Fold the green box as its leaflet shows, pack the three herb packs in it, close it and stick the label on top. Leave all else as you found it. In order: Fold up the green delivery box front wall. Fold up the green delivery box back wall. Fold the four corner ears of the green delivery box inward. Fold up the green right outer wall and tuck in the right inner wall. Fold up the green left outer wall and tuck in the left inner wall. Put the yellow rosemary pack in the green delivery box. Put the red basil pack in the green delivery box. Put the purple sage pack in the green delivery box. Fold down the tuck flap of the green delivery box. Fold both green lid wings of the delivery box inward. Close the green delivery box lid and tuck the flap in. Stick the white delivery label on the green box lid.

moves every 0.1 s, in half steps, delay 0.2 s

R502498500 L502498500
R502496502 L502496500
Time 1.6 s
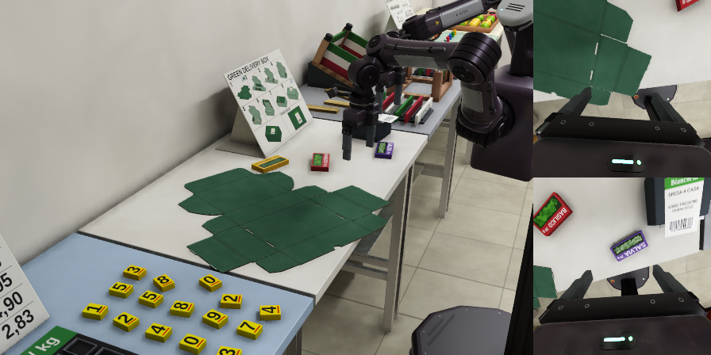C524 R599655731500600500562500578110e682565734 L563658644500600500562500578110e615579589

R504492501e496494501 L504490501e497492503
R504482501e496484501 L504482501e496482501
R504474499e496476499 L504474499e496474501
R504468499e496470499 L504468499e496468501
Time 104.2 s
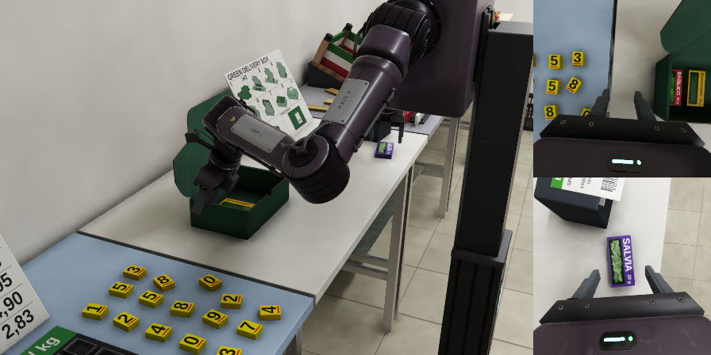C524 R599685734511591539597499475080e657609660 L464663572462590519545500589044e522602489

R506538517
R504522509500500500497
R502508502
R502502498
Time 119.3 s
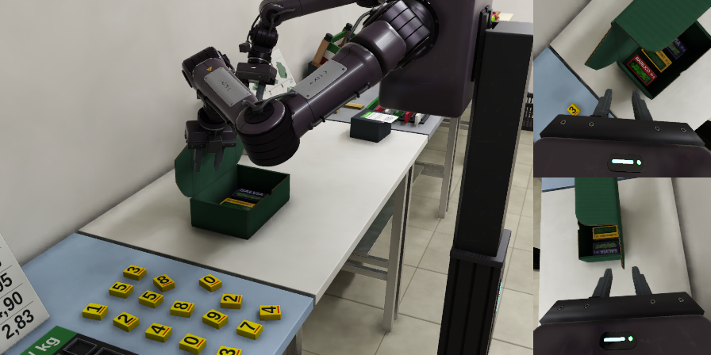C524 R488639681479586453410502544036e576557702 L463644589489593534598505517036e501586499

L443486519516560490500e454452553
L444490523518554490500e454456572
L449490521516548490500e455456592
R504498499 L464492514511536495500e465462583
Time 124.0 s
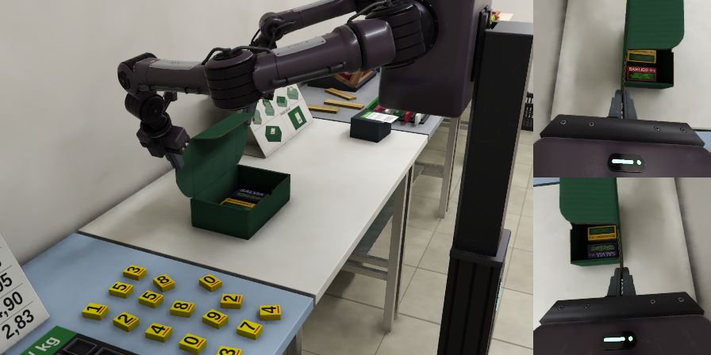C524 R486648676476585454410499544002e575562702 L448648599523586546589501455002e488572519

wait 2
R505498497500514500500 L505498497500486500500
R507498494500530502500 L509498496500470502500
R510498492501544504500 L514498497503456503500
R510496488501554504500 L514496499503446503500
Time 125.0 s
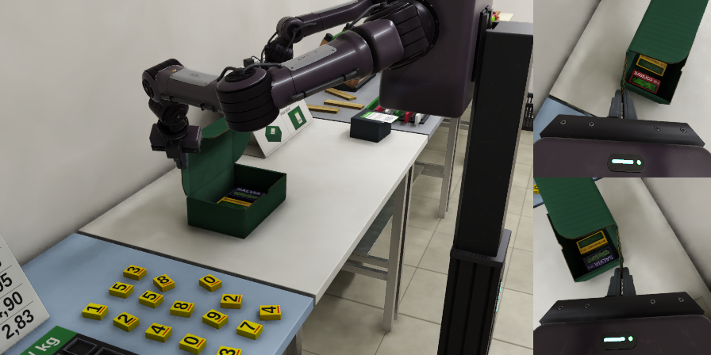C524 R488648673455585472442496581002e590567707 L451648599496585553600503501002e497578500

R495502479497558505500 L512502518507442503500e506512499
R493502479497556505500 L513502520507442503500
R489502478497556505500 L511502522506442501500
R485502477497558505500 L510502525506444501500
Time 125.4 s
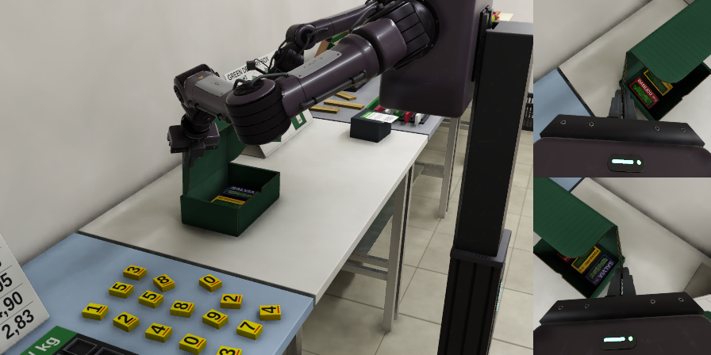C524 R487648669445583494483496598002e589571706 L454648602472583548589504546002e499582499

R481500478497558505500e439522473 L506500529506444501500
R481502480497556507500e432524462 L505502530507444503500
R479502480498554509500e436532459 L505502530509446504500
R482504482498546511500e443532455 L504504526510454506500
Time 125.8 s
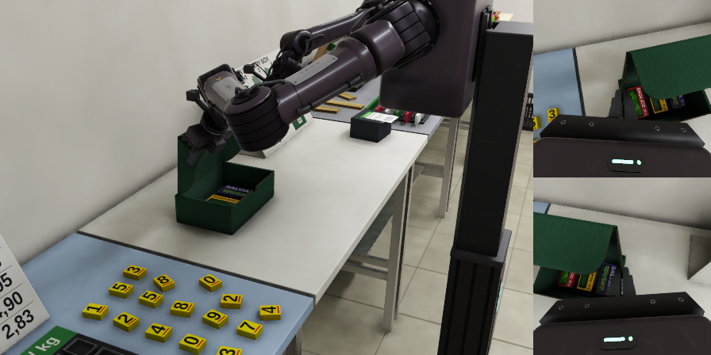C524 R483649664444581518527498596002e577576700 L455649608452581534560502580002e497589510

R491510488502530520500e474520475 L504508518514470515500
R500516492510512526500 L508516507516488525500
R509518494512502528500 L510520500515498530500
R507520496514498528500 L508522498514504528500
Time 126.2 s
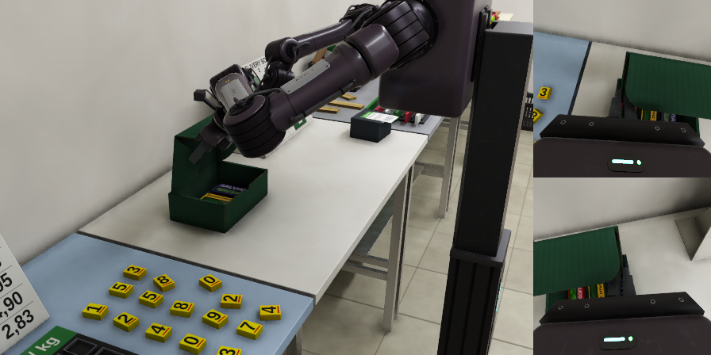C524 R479651661443574535554502584002e570581695 L455651613437574524534498594002e497592514

R504522499514496528500 L503524497512506528500
R502524500514494526500 L502526498510506528500e466448549
R502524502514494526500 L499526496510506526500
R505526503513492522500 L499528494507508523500
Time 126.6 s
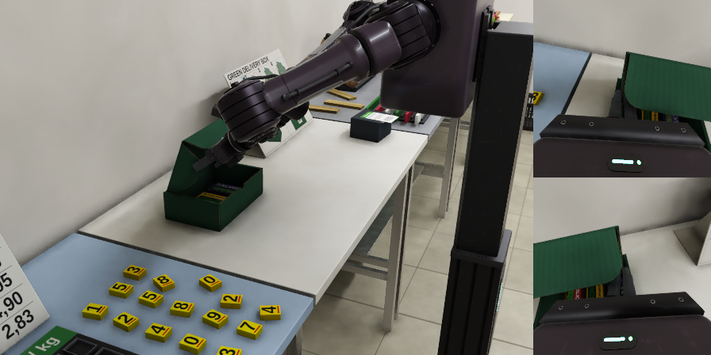C524 R481656661429556542553504585002e565573694 L457656612424556532536496593002e491581518

R507524503514492515500 L501528494504508520500e494502555
R508524500510494510500 L503528495503506514500e503522534
R510524498507494505500e495530485 L507528494500504508500e508532517
R512528497504494501500e522560507 L509532494497506503500e512534499
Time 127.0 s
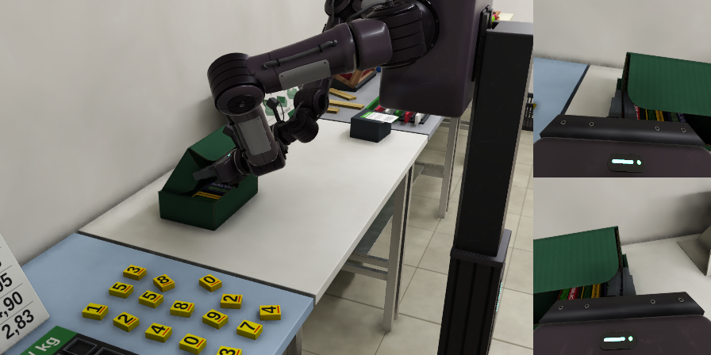C524 R481662661419540543547502588002e553568683 L456661611417539539541498591002e488578532

R513534501504494499500e531570512 L509538494496506501500e514538489
R511530502503496497500e526552508 L507534494496506499500e513534485
R506518501501498496500e518528508 L503522497497504497506e510522481
Re512512510 L502514500e506512482
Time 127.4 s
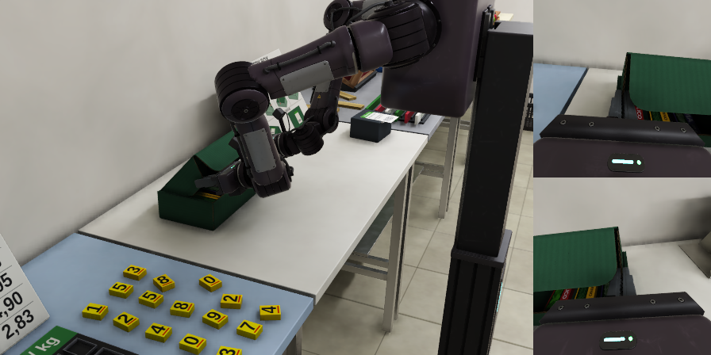C524 R483667661416534541544500590003e556579683 L458666610416534542544501590002e491585533

R504506499499500496500
hold
hold
hold
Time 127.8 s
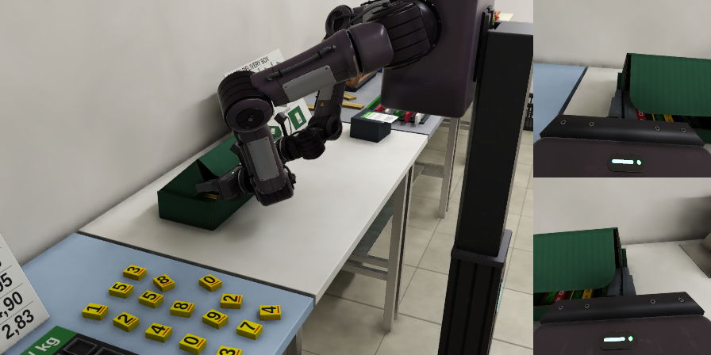C524 R483668661415534541543499590002e556579683 L458668609416533542545501589002e491587532

hold
L502506500497500497516
hold
hold
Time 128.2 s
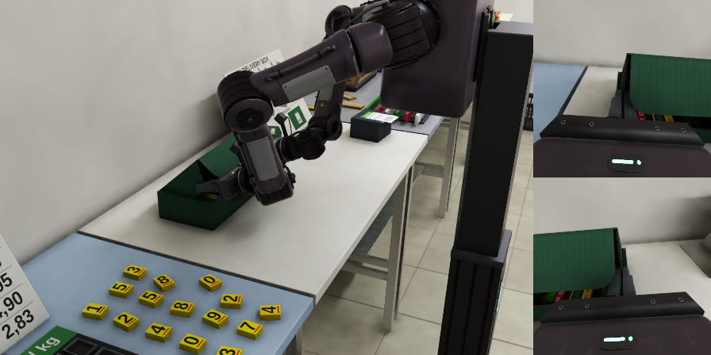C524 R483668661415534541543499590002e556579683 L458668609416534542545501589009e491587532

hold
L506498499
L518492490e503504487
L536484476500500498496e506508472
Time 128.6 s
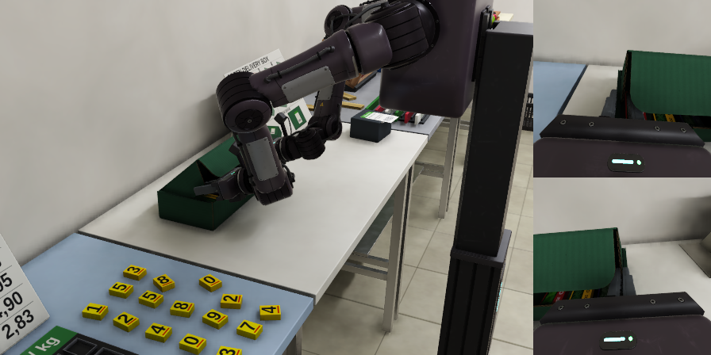C524 R483668661415534541543499590002e556579683 L458669609416536542545501589018e491587531

L549472452499500496500e509508449
L548460432496500493500e512498417
L528448430493506487500e517466375
L502442446488514482500e529438354
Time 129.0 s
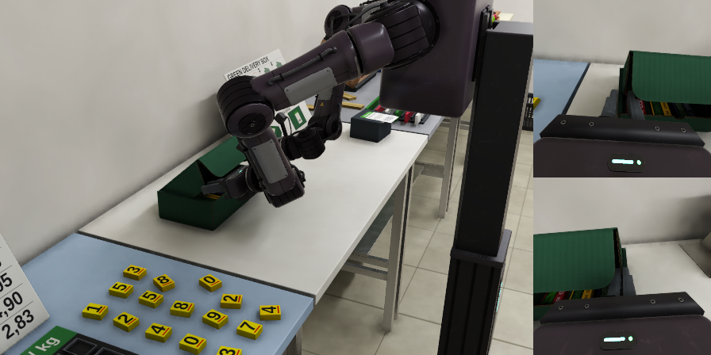C524 R483668661415535541543499590002e556579683 L466664601418539541545501589018e493587520

L486448474485518481496
L479458497485520481500
L477462505486520483497
L475464506485520481500
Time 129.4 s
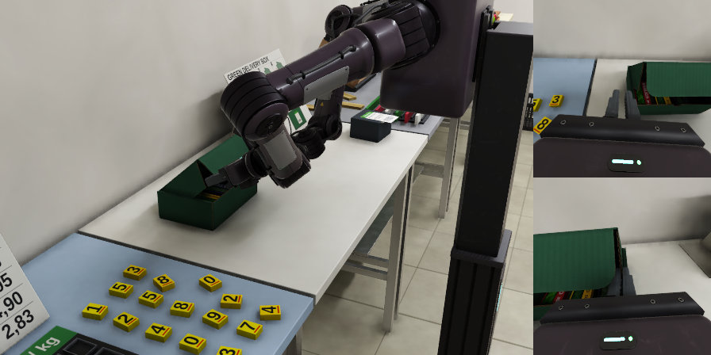C524 R483668661416535541543499590002e556579683 L465653592428553545554503584010e499573494

L470466513483524479497
L465466518479528478500
L460468525476532477500
L455476545476540473500e452462572
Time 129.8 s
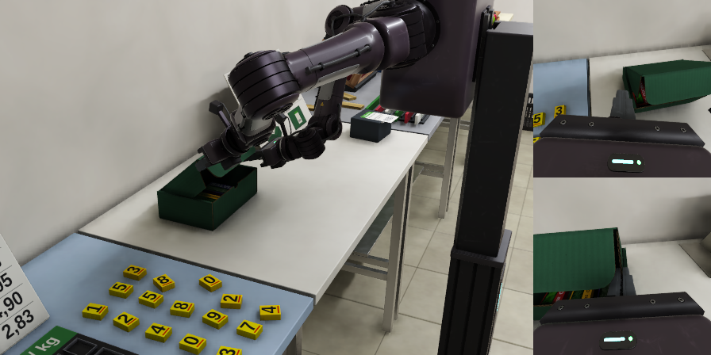C524 R483668661416535541543499590002e556579683 L459645595445567549569503573000e500564490

L451486566474546473500
L457492581474546473500
L473500590478540474500
R502502502 L495514599483530477500
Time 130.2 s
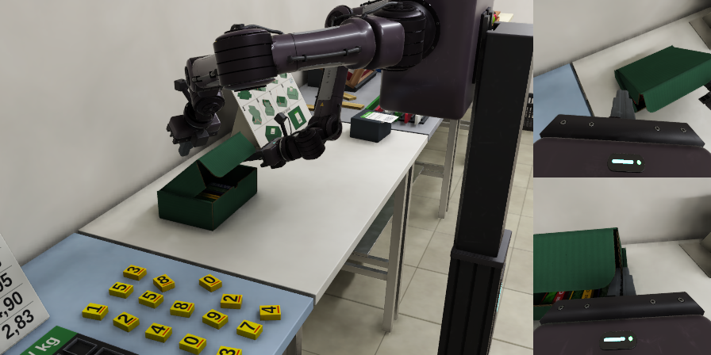C524 R483668661416535541543499590002e556579683 L447640606475584548588499548000e489557511

L519528604485520481500
L537540602489512486500
L547548594494508491500e513526622
L553556574497504495500
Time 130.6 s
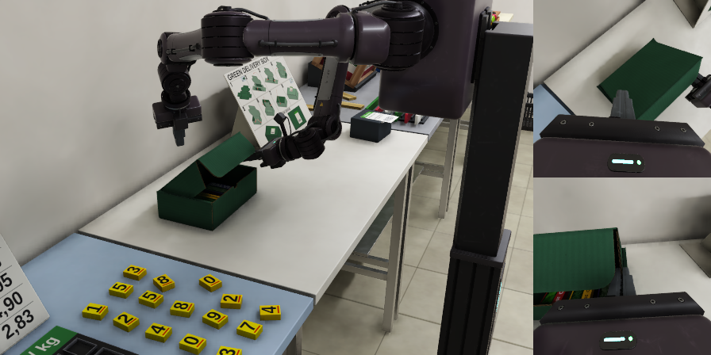C524 R483668661416535541543499590002e556579683 L448645629500592539595488529000e485559543

L550552552
L539540526
R504502499500500498516 L522522507
L510510500
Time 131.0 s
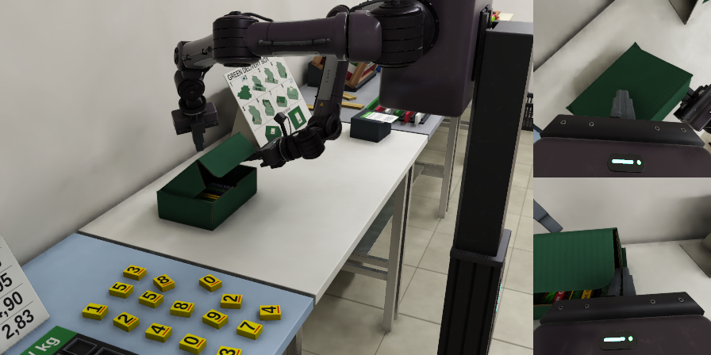C524 R483668661415535541543499590002e556579683 L459656644504593536595485527000e488565555

hold
hold
hold
hold
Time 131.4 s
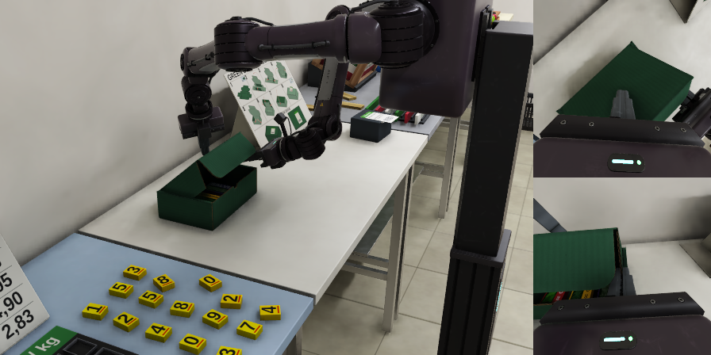C524 R483669661415535540543498590010e556579683 L460658644503593537595486527000e488565555

R504494499
R519490492e517514511
R540482487498500498526e529526518
R573472486497502497500e540532524
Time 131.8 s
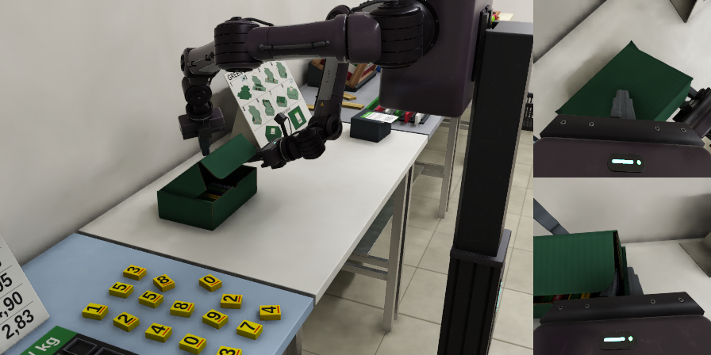C524 R484668661416535540543498590018e557580684 L460658644504593537595486527000e489565555

R592458488497502495500e547534527
R583444486494502491500e551518534
R553436478493502487500e551504538
R503446458492502483500e555510535
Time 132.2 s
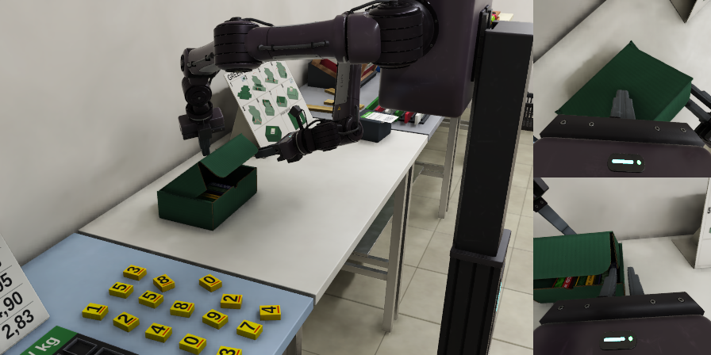C524 R500661658418541540543499590034e566585690 L460658644504593537595486527000e489566555

R464460440490500482500e558528522
R439478436492500483500e553558499
R429500440495500487500
R441516447496500491500
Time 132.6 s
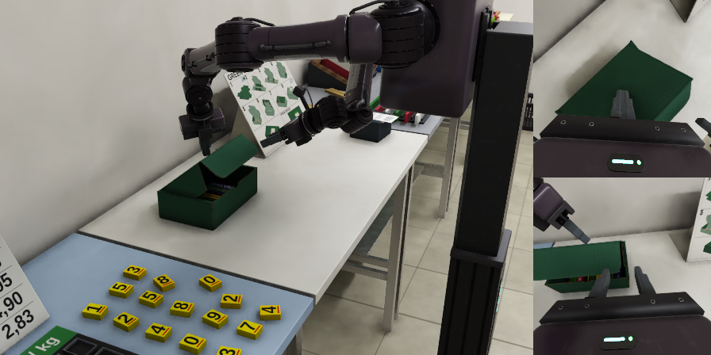C524 R497650648424554537544500590044e577591693 L460658644504593537595486527000e489566556

R457518454
R471516463
R480512474
R490506484
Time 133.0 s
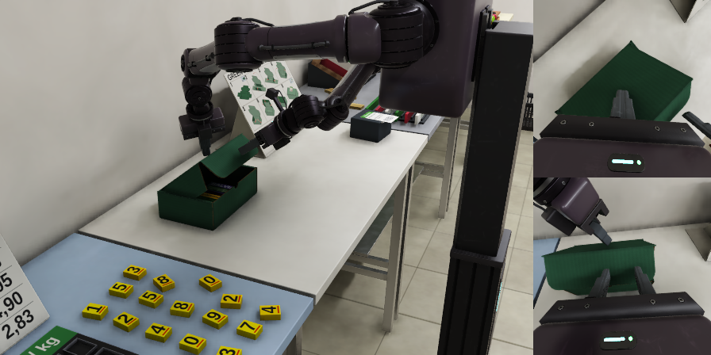C524 R485653638428559537545499589044e575602685 L460658644504593537595485527000e489566556

hold
hold
hold
R504502499 L498506500
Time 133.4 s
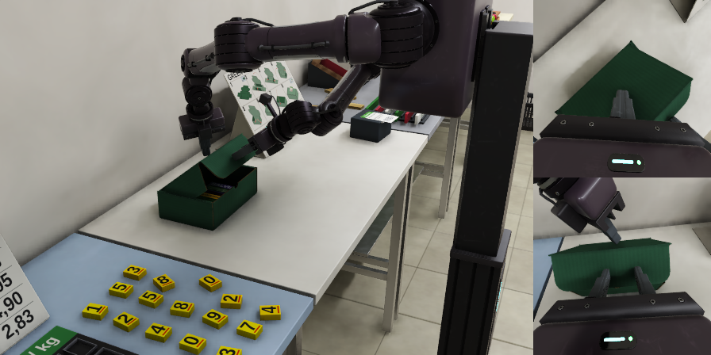C524 R482655636427559536544500590044e574603683 L460658644504593537595486527000e489566555

R504504499 L491510504
R502508500 L487516505
R502510500500498500500 L485516505
R498512500 L491512504
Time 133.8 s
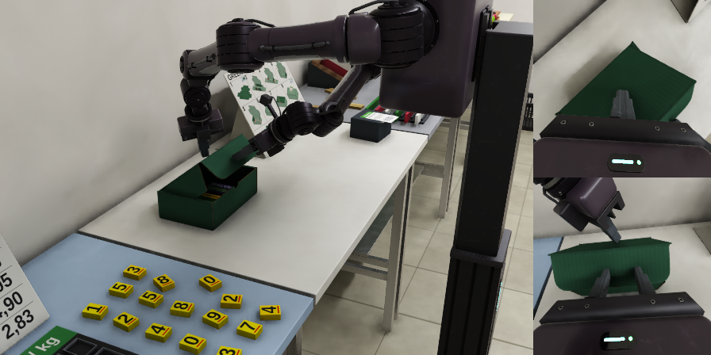C524 R483656636427559536544500590044e574603682 L458660645504593537595485527000e490567558

R497512503 L498506500
R495512503 L503504497
R495514503
R495518503 L505504495
